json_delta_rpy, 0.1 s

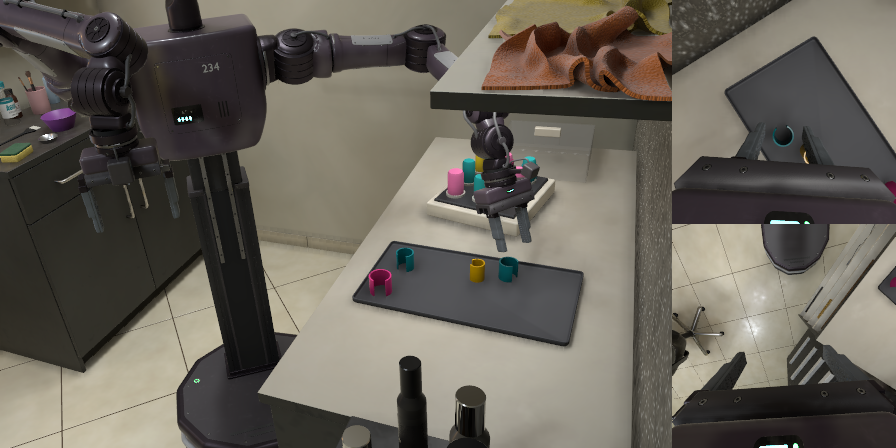R 540 -133 328, 0 0 -100, 0 100 0, 110. L 507 561 98, 38 8 -92, 22 -97 0, 53. Base. Camera 1476 4 780, -85 17 -49, 24 97 -9

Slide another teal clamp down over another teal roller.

{"left": {"position": {"x": -0.2, "y": 0.1, "z": -5.9}}}
